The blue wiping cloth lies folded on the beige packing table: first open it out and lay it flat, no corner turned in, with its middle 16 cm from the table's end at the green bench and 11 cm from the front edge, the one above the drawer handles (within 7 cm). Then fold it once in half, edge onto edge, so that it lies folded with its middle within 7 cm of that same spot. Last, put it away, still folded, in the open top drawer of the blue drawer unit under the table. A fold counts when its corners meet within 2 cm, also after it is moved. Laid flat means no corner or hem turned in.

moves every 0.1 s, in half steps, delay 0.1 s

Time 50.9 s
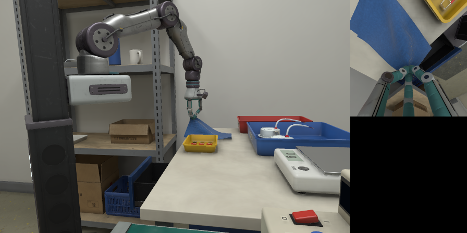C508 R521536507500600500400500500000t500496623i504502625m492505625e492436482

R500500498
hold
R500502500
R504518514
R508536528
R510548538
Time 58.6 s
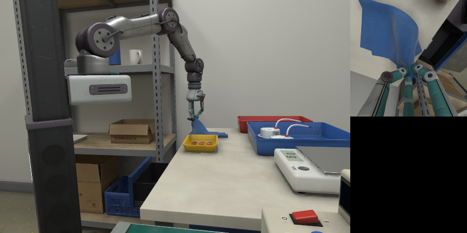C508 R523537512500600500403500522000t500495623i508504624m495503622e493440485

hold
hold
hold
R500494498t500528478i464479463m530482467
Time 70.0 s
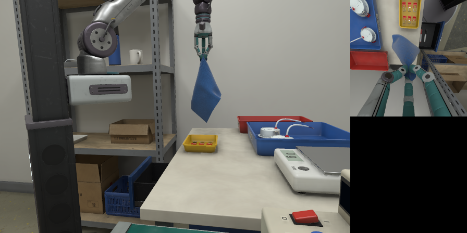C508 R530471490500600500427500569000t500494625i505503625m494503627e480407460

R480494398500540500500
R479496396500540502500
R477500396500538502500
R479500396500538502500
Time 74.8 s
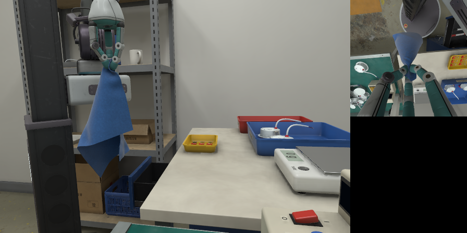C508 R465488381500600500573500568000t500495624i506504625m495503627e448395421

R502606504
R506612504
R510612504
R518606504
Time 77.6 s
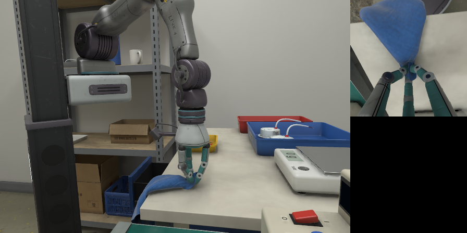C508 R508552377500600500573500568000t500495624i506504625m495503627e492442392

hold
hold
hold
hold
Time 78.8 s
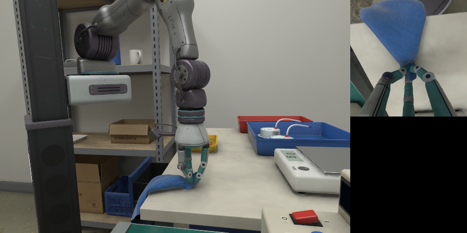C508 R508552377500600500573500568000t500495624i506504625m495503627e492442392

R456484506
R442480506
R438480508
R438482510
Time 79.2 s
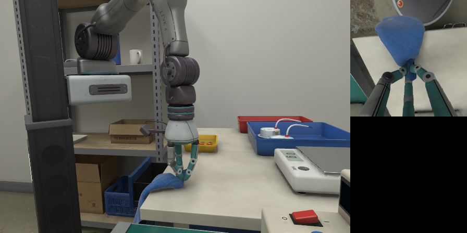C508 R501549378500600500573500568000t500495624i506504625m495503627e489438390

R438484510
R438488510
R436494512
R436498514
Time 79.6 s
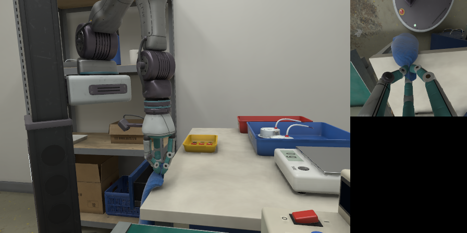C508 R488546380500600500573500568000t500495624i506504625m495503627e482433388

R438502514
R452514512
R470528508
R488536506
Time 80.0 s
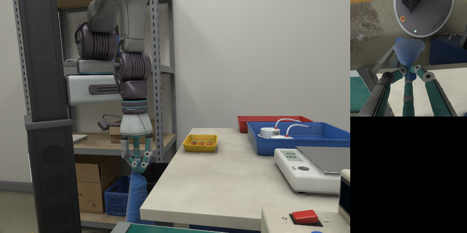C508 R476547382500600500573500568000t500495624i506504625m495503627e476433383

R500536502
R504522502
R504508500
hold
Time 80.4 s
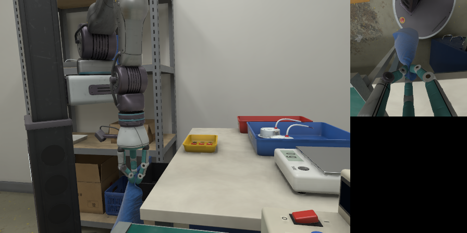C508 R475554383500600500573500568000t500495624i506504625m495503627e477440380

hold
hold
hold
R500500502
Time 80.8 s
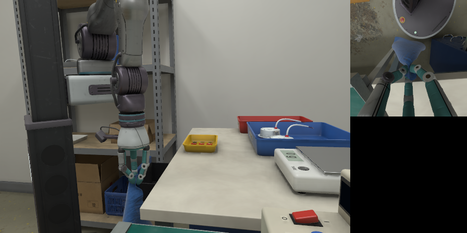C508 R475554382500600500573500568000t500495624i506504625m495503627e477440380

hold
hold
hold
hold
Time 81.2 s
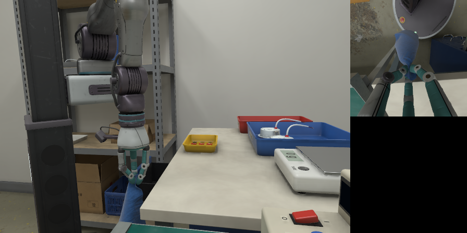C508 R475554382500600500573500568000t500495624i506504625m495503627e477440380

hold
hold
hold
R518500498
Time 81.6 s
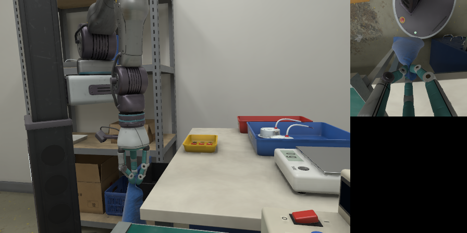C508 R475554382500600500573500568000t500495624i506504625m495503627e477440380

R534500496
R540500494
R538500494
R534500494
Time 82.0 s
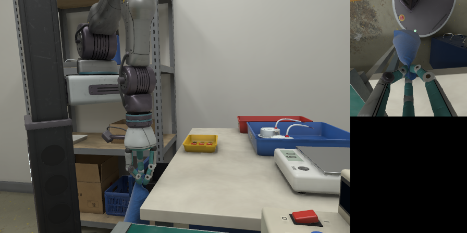C508 R480554381500600500573500568000t500495624i506504625m495503627e480440382

R530500496
R526500496
R524500496
R528500494t500531475i464479461m540477457
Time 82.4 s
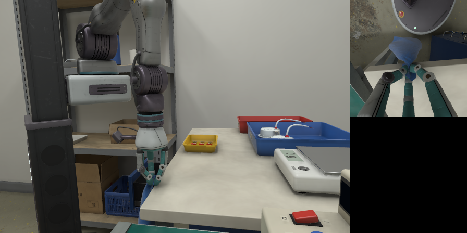C508 R486554380500600500573500568000t500495624i506504625m495503627e483440384

R532500492t500534472i462478456m542476452
R540502490
R506502500500500500500t500533472
hold
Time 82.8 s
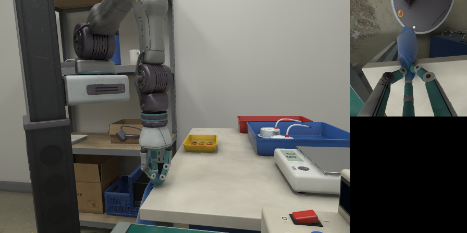C508 R488554380499600502573499568000t500497624i507504626m495503627e485441386

R496500500t500531474i461478455
hold
hold
R498500500
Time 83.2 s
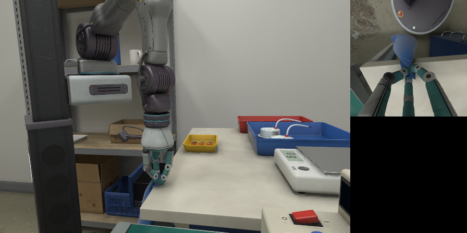C508 R489554380498600502573500569000t500497623i507504626m495503627e485440385

Rt500528477i464479461m538478459
R500500500500500500500t500523484i469482472m533481471
Rt500517489i475486481m526485480
Rt500517490i476486482m526485481
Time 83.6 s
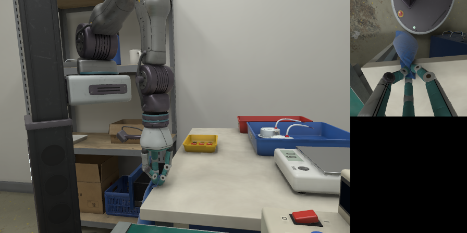C508 R488554380499600502573500569000t500497624i508504626m495503627e484440385

hold
hold
hold
hold
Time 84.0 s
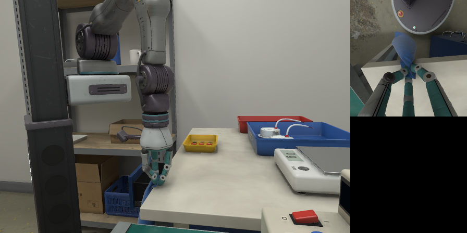C508 R488554380499600502573500568000t500497624i508505626m495503627e484440385

hold
hold
hold
hold
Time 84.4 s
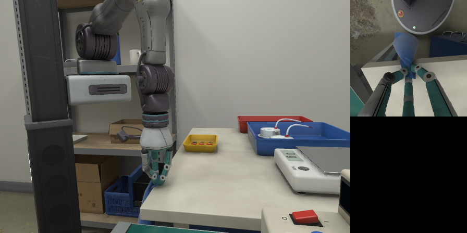C508 R488554380499600502573500568000t500497624i508505626m495503627e484440385

hold
hold
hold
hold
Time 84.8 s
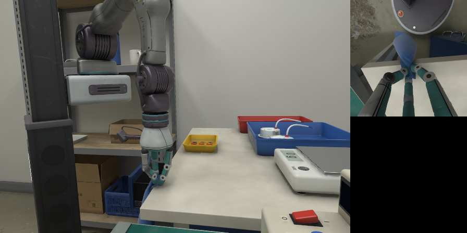C508 R488554380499600502573500568000t500497624i508505626m495503627e484440385

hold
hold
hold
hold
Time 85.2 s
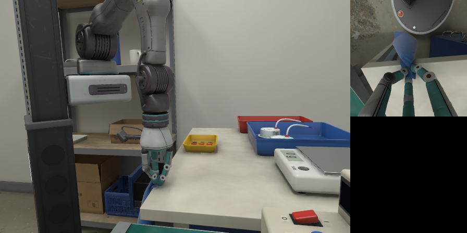C508 R488554380499600502573500568000t500497624i508505626m495503627e484440385

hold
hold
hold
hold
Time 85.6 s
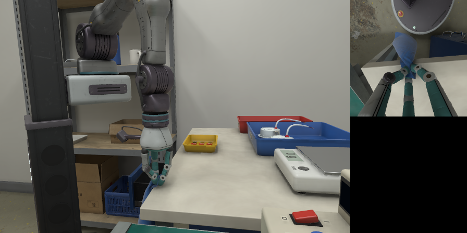C508 R488554380499600502573500568000t500497624i508505626m495503627e484440385

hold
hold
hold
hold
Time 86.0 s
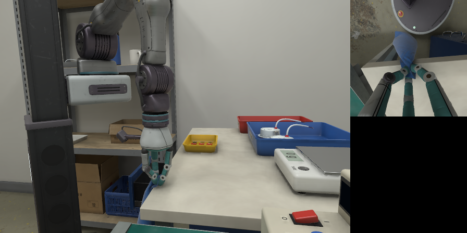C508 R488554380499600502573500568000t500497624i508505626m495503627e484440385

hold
R494498504498500498500
R486496506496502498500
R484490504
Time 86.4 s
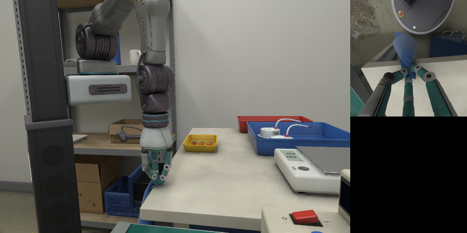C508 R488554380499600501573500568000t500497624i508505626m495503627e484440385

R488486504498502498500
hold
R500496502500500500500
hold
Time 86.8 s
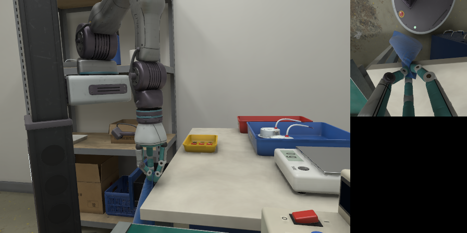C508 R485552381500600500574500567000t500497624i508505626m495503627e482438385

hold
hold
hold
hold
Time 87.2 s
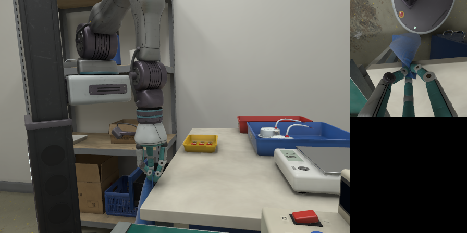C508 R485552381500600500574500568000t500497624i508505626m495503627e482438385

hold
hold
hold
hold
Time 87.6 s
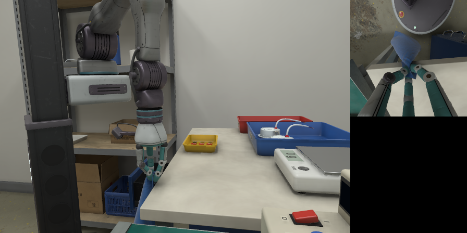C508 R485552381500600500574500568000t500497624i508505626m495503627e482438385

R504500492
R510500484
R512500478
R514500478
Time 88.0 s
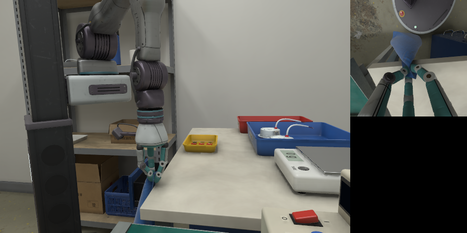C508 R486552379500600500574500568000t500497624i508505626m495503627e482438385

R516500480
R518500480
R520500480
R520500480
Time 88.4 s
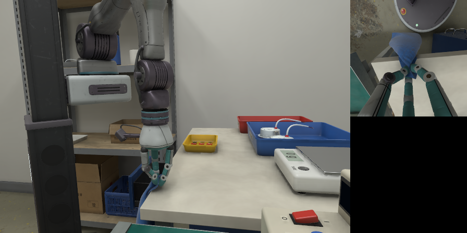C508 R489552375500600500574500568000t500497624i508505626m495503627e482439384

R520500480
R518500482
R512500488
hold
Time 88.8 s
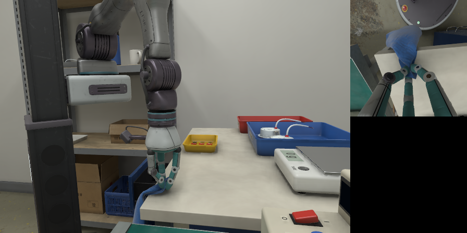C508 R493552370500600500574500568000t500497624i508505626m495503627e483441384

hold
hold
hold
hold
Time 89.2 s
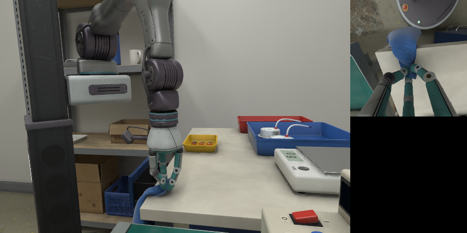C508 R494552369500600500574500568000t500497624i508505626m495503627e483441384

hold
hold
hold
hold
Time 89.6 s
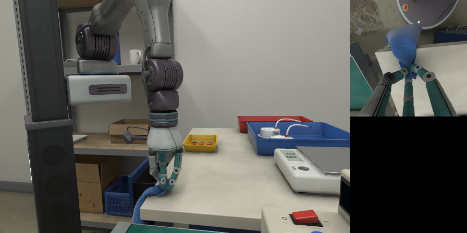C508 R494552369500600500574500568000t500497624i508505626m495503627e483441384

hold
hold
R522500498
R542500494
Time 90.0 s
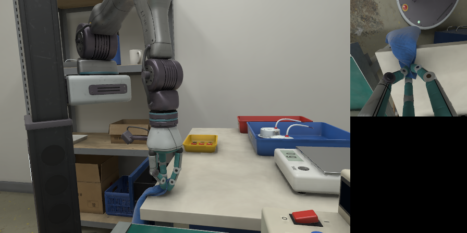C508 R494552369500600500574500568000t500497624i508505626m495503627e483441384

R556500496
R558500500
R558500504
R556500506
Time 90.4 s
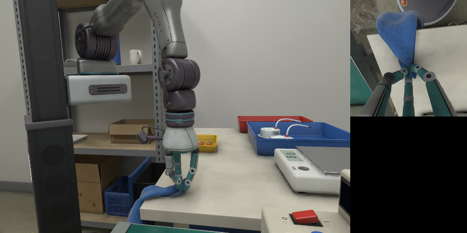C508 R503552368500600500574500568000t500497624i508505626m495503627e487443387

R552500508
R546500508
R528500506
R512498502
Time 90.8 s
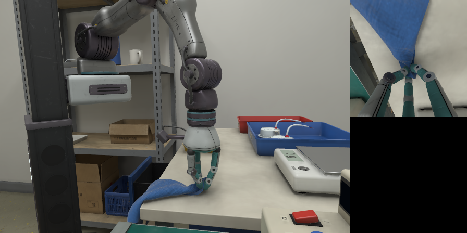C508 R515552370500600500574500568000t500497624i508505626m495503627e493447391

hold
hold
hold
hold
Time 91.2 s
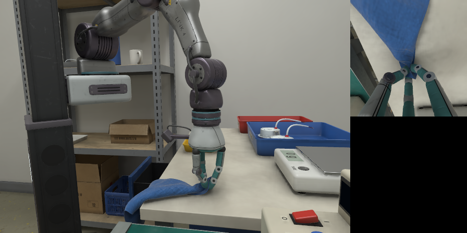C508 R516552370500600500574500568000t500497624i508505626m495503627e493447391

hold
hold
hold
hold
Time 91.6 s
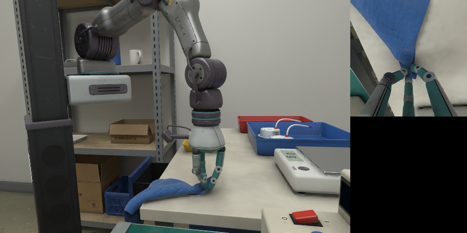C508 R516552370500600500574500568000t500497624i508505626m495503627e493447391

R504500524500496500500
R508500548500492500500
R512500564500488500500
R512500568500488500500
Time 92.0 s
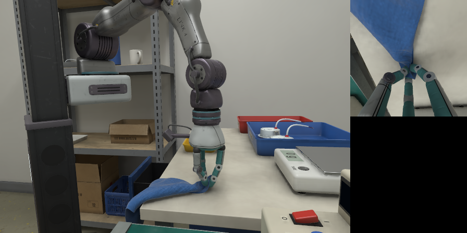C508 R517552376500600500571500570000t500497624i508505626m495503627e496445395

R512500568500488500500
R514498566500488500500
R514498566500488500500
R516500566500488500500
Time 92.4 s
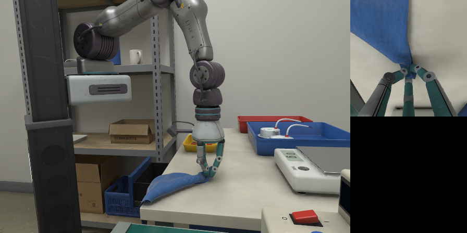C508 R519552387500600500566500575000t500497624i508505626m495503627e499443401

R520500564500488500500
R526500562500490500500
R530500560500490500500
R532500556500490500500
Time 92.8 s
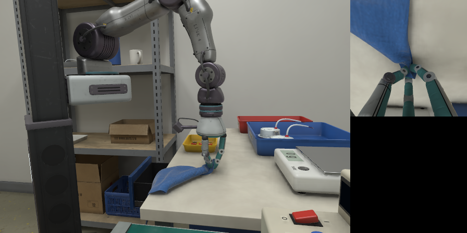C508 R525552402500600500559500581000t500497624i508505626m495503627e505442412

R532500552500490500500
R528500544500492500500
R516500528
hold
